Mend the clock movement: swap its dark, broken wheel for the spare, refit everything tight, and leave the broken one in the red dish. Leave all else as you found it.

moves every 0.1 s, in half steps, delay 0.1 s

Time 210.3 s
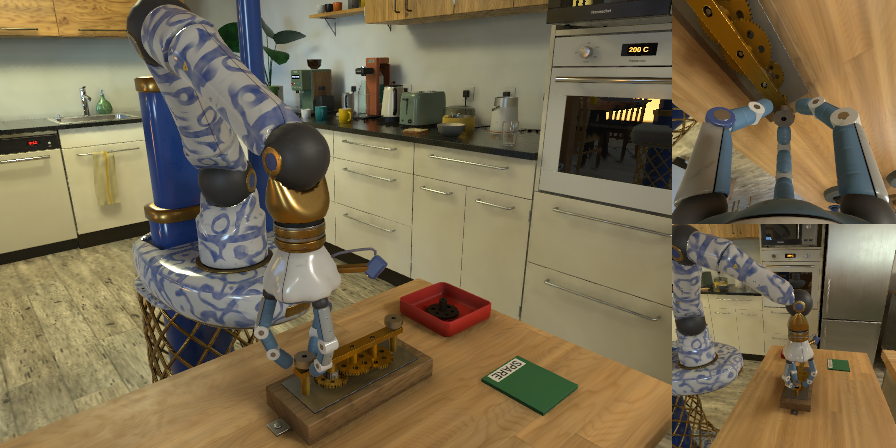C518 R484588385500600500470500405031t500477647i521512647m480512647e433489438

R500500500500384500500e467524480
R500500500500384500500
R498500499500384500500e469528479
R499500502502384501500
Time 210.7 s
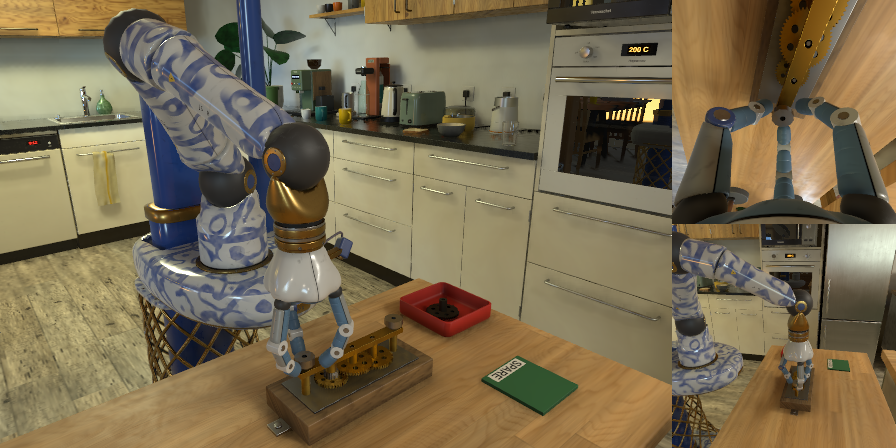C518 R484588384500600500555500416031t500477647i521512647m480512647e426494433

R500500500500384500500e470534477
R500502500500384500500
R499502502500382500500
R502500501500384500500e476536479
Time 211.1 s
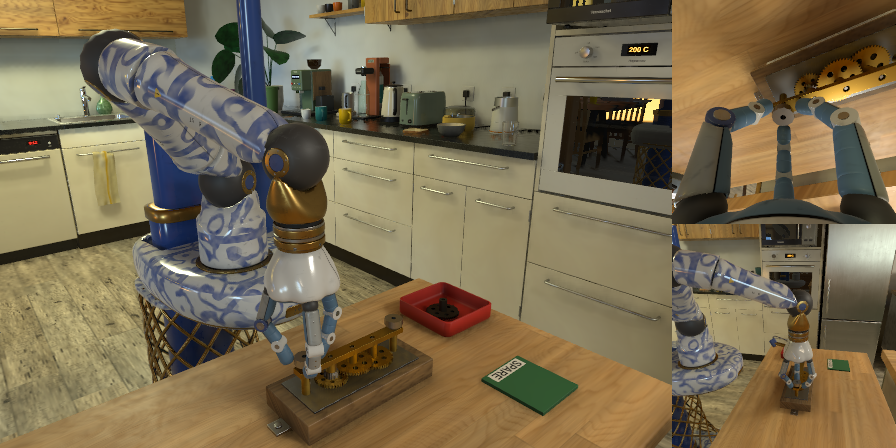C518 R484588384500600500600500501031t500477647i521512647m480512647e418503428

R502500501502384501500
R500500500502382501500
R500500500500382500500e479540481
R500500500500384500500
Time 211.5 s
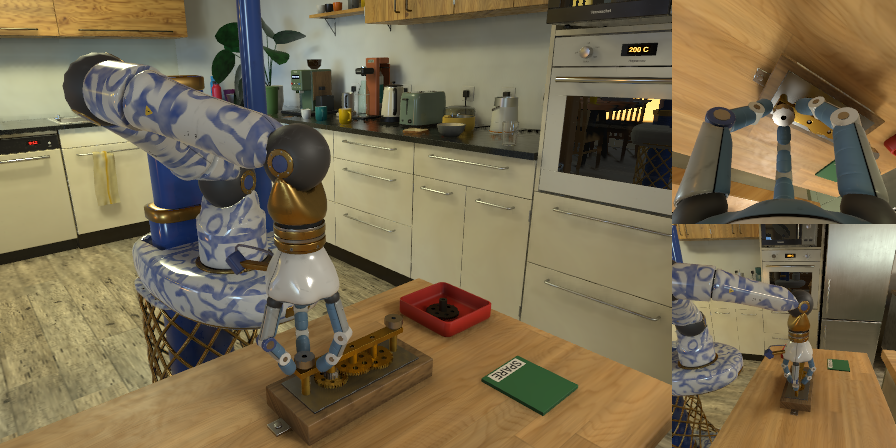C518 R484588384500600500570500571031t500477647i521512647m480512647e415509424

R498502499500384500500
R500502500500384500500e484538484
R499500502501410498500
R500500500500456500500
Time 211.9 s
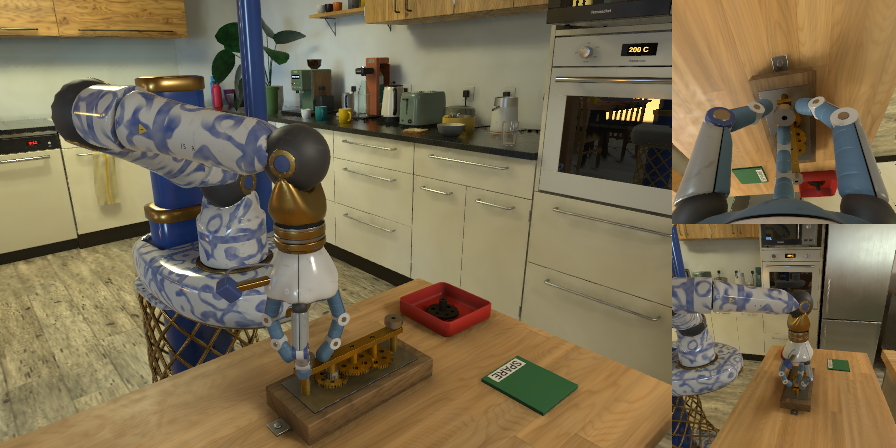C518 R484588384500600500489500599031t500477647i521512647m480512647e411517420

hold
hold
hold
Rt500506500i494497500m505497500
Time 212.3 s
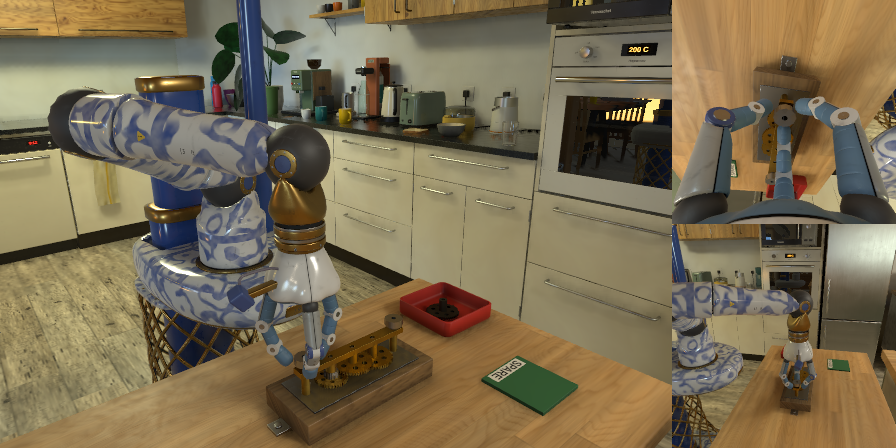C518 R484588384500600500470500595031t500477647i521512647m480512647e411519420

R500500500500502500500
R500500500500504500500t500506500
Rt500501500i498499499m505497500
R502500501500502500500t500503499i496498498m502499499
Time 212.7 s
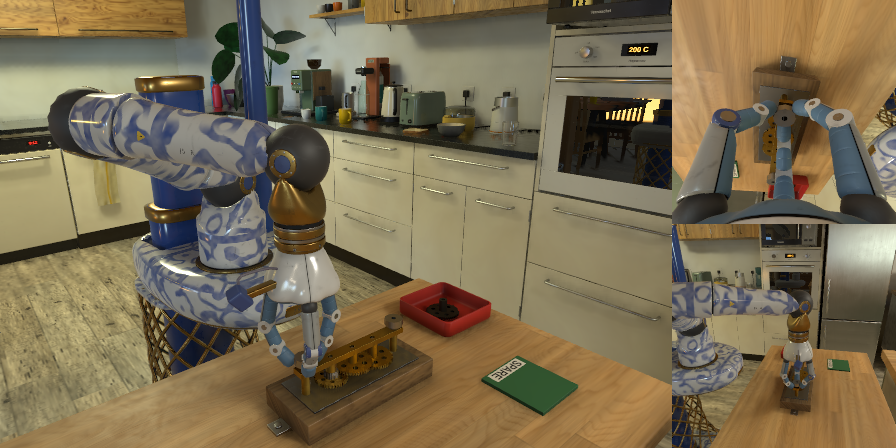C518 R484588384500600500472500596022t500481647i517510648m483509647e411519420

R500500500500512500500t500506497i491495496m506496497
R500500500500552500500t500508496i489494495m508496495
R500498500500594500500m508495496e509474511
R500498500500612500500i489495495
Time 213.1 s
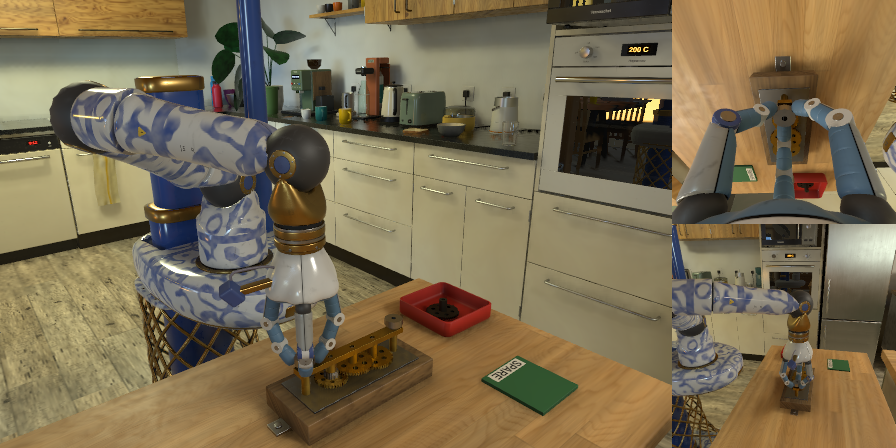C518 R484588384500600500510500599020t500482647i517509647m485509646e412515421

R500498500500614500500t500508496i487494494m508494495e513466516
R502498501500616500500t500509497i486494494m509493495
R502498501500616500500t500510496i486494493m510493494e518464517
R502498501500618500500m510494495
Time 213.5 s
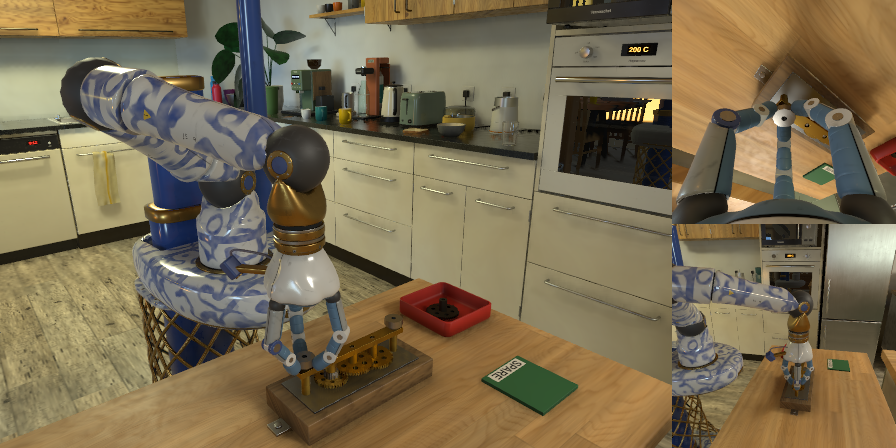C518 R484588384500600500577500564020t500482647i517509647m485508646e415510424

R502498501500616500500i487494494e523464520
R502496501500616500500
R500498500500616500500e525468520
R502498501499616502500
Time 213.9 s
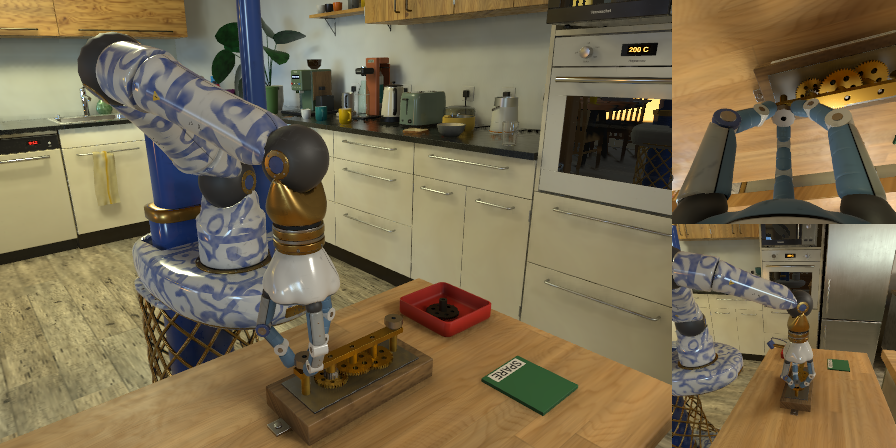C518 R484589384500600500598500481020t500482647i516508647m485508646e420502428

R502496501500618500500e528470519
R503496499498618499500
R500498500500616500500
R502498501500616500500e529478518
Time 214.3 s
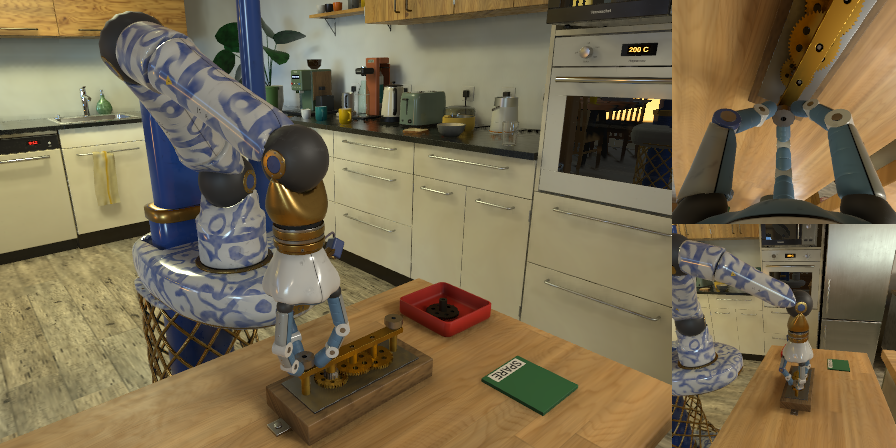C518 R484589385500600500547500412020t500482647i516509647m484508647e426495433

R503496499500616500500
R501496498500616500500
R501498498499616502500m512493494e529482518
R502496501499616502500
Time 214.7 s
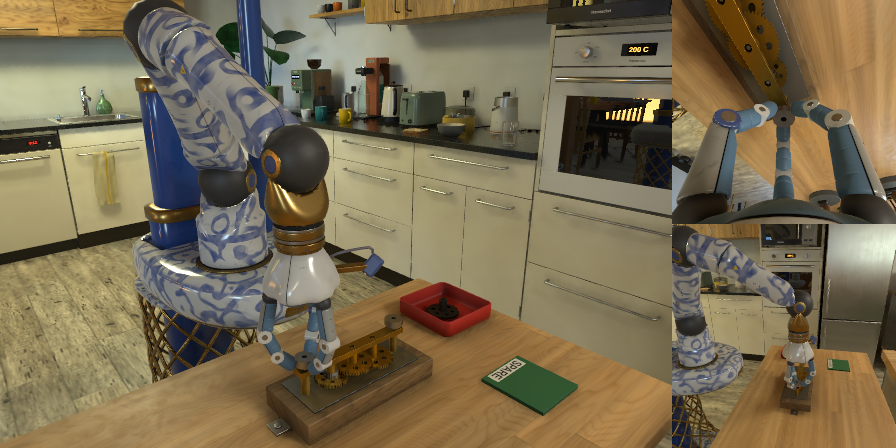C518 R484589384500600500450500413020t500483647i515509647m483509647e435489438

R502496501500614500500
R502498501498616499500e526488515
R500496500497618501500
R500496500500616500500
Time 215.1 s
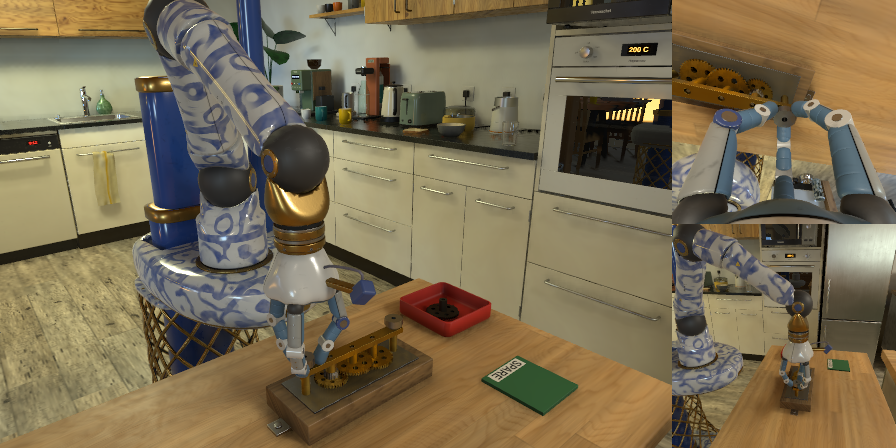C518 R484589384500600500404500472020t500483647i515509647m484509647e439487440

R502498501500608500500
R502496501500566500500e511498505
R502496501
R500498500500502500500
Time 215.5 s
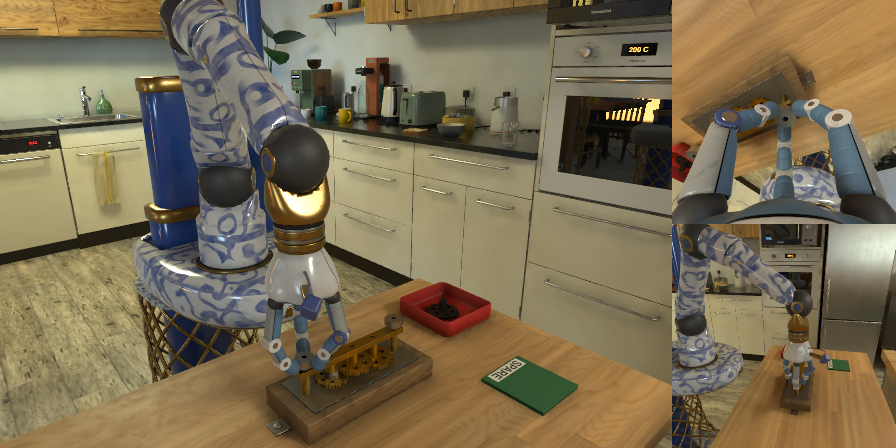C518 R484589384500600500406500535020t500484647i516510647m484510647e444485443

hold
Rt500506497i490495495m509494495
Rt500502499i497498499m503498499
R502496501500498500500t500499500i501500500m499500500
Rt500499500i501500500m499501500
R500498500500490500500t500498500i501501500m498501500
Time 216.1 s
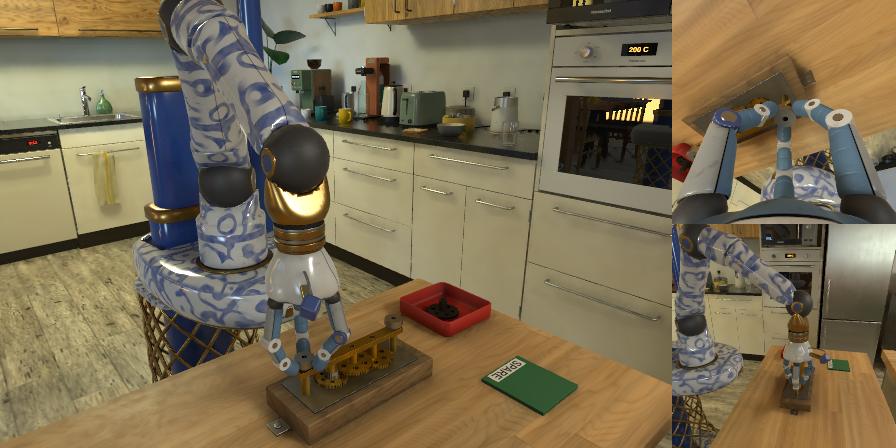C518 R484589384500600500406500534022t500483647i517510648m483510647e444485443

R499500502500448500500t500497500i501501500m498501500
R499500502500406500500t500495500i504502499m496502500
R500500500500388500500i503501499m498501500e471510485
R500500500500384500500m499500499
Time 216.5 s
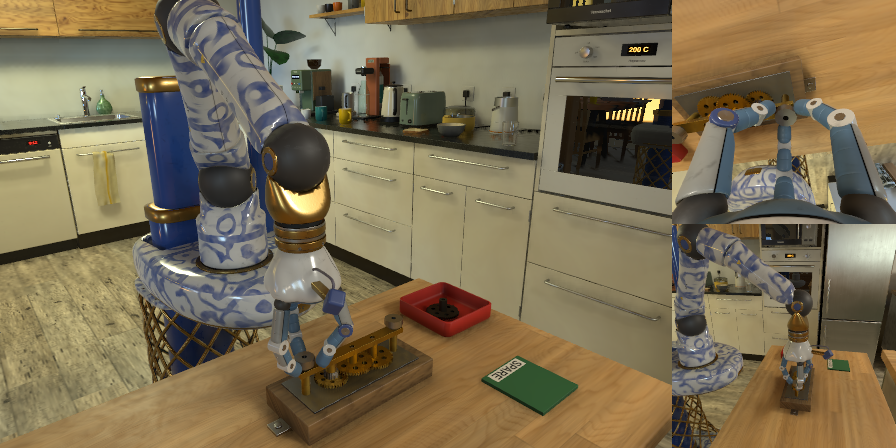C518 R484588385500600500401500485029t500478647i520512647m480512647e440486441

R498500499500384500500i500500499
R500500500502384501500e471516482
R500500500502384501500
R498500499500384500500
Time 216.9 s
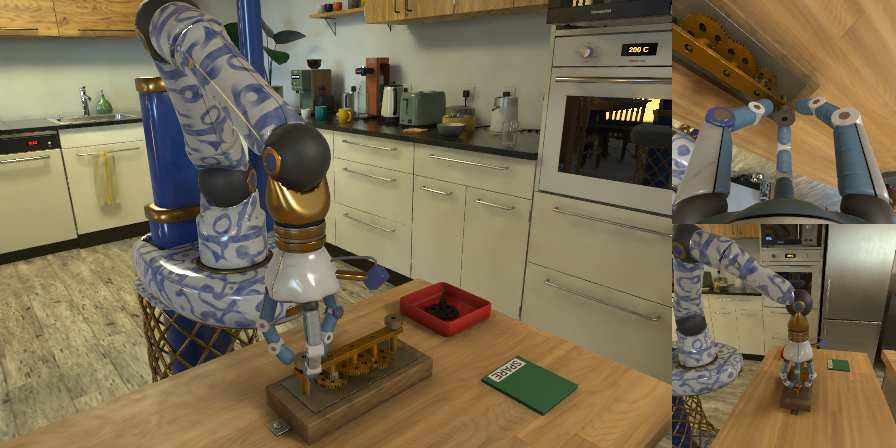C518 R484588384500600500449500414030t500477647i520512646m480512646e434490438

R499500502501384498500e465520481
R499502502503382499500
R498502499500384500500e467526477
R502500501500384500500
